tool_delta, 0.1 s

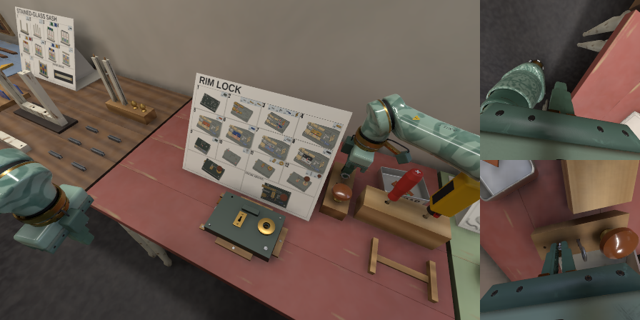R 309 505 407, -6 100 4, -45 1 -89, 8. L -333 467 194, 0 100 0, 21 0 98, 0. Base. Head 0 48. Camera 565, 0 74 67, 100 0 0

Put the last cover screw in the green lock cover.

R499500492500500500492 L500500500500500500501 B500500500
